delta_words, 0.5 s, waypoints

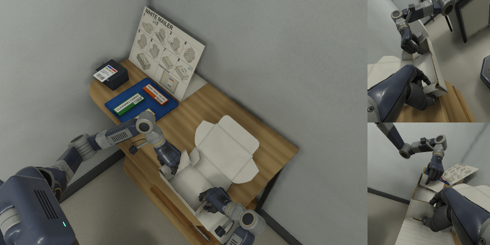R 75 1138 460, -39 90 19, -47 -38 80, 9, tips 15 29 124, 15 63 125, 7 43 72, -10 41 64, -22 40 58. L -62 1128 601, 0 100 0, -77 0 64, 17, tips 15 -24 124, 15 -70 125, 6 -44 70, -10 -40 64, -22 -40 58. Base. Camera 2019, 0 80 60, 100 0 0

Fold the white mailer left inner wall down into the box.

R right 5 up 10 near 4 tipaway 5 cw 1 tipright 9 close 1t501502500i500500500m499501502r500500501l500500501 L left 1 down 3 away 1 tipaway 0 close 3t501498500i500502500m500500501r499500499l501500499 B500500500
